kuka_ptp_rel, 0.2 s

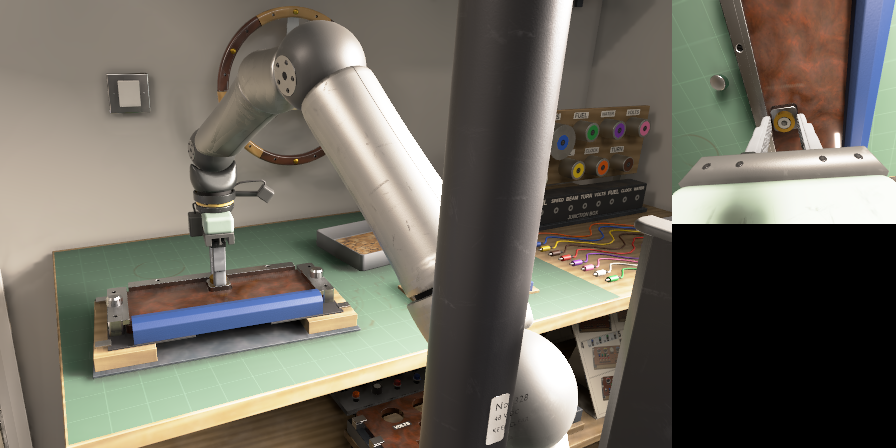R joints -20 38 -12 83 9 60 104, 620 126 923, 0 0 -100, -99 14 0, 37. Torso joints 468. Base. Camera -287 352 1333, 84 -43 -32, -44 -90 2

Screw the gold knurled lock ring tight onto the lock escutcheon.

PTP_REL {A1 4.68, A2 -0.35, A3 7.09, A4 -0.01, A5 -5.05, A6 -0.28, A7 -21.98}
